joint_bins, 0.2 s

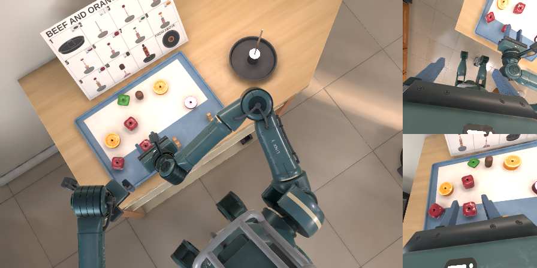R joints 114 23 -110 114 -122 80 104, 518 -66 923, 74 -9 -67, -11 -99 0, 53. L joints 156 20 -125 78 -32 101 -135, 399 121 1166, 0 0 -100, 0 -100 0, 110. Torso joints 260. Base. Camera 210 3 2153, 15 -17 -97, -73 -69 0

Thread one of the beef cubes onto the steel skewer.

126 124 128 125 127 127 127 123 128 128 128 128 128 128 128 255 128 128 128 128
